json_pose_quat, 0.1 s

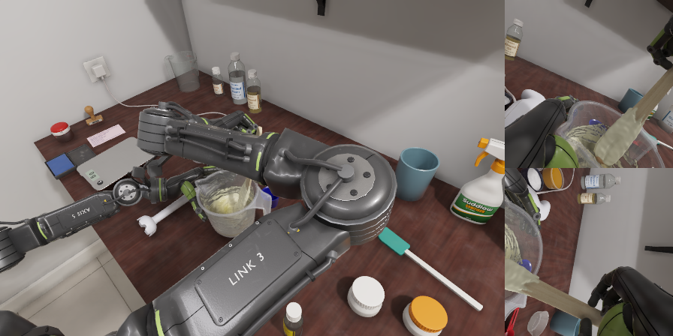R 452 -370 241, -5 -76 -65, 100 -4 -4, 7, tips 18 30 107, 18 61 107, 7 45 64, -10 43 56, -22 42 51. L 477 -267 90, -38 -85 -38, -88 45 -13, 96, tips 15 24 116, 21 -120 115, 4 -119 117, -12 -116 117, -28 -113 96. Camera -7 -397 648, 72 6 -69, 1 -100 -8
{"right": {"position": [0.452, -0.370, 0.241], "rotation": [0.276, 0.650, 0.635, -0.312], "gripper": 0.007, "thumb": [0.018, 0.030, 0.107], "index": [0.018, 0.061, 0.107], "middle": [0.007, 0.045, 0.064], "ring": [-0.010, 0.043, 0.056], "little": [-0.022, 0.042, 0.051]}, "left": {"position": [0.477, -0.267, 0.090], "rotation": [0.447, 0.401, -0.726, 0.336], "gripper": 0.096, "thumb": [0.015, 0.024, 0.116], "index": [0.021, -0.120, 0.115], "middle": [0.004, -0.119, 0.117], "ring": [-0.012, -0.116, 0.117], "little": [-0.028, -0.113, 0.096]}}

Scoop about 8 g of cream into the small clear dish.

{"right": {"position": [0.453, -0.368, 0.220], "rotation": [0.277, 0.649, 0.636, -0.312], "gripper": 0.000, "thumb": [0.018, 0.036, 0.103], "index": [0.019, 0.053, 0.104], "ring": [-0.010, 0.042, 0.057]}, "left": {"rotation": [0.446, 0.400, -0.726, 0.336], "thumb": [0.015, 0.021, 0.117], "index": [0.021, -0.116, 0.117], "middle": [0.004, -0.118, 0.118]}}
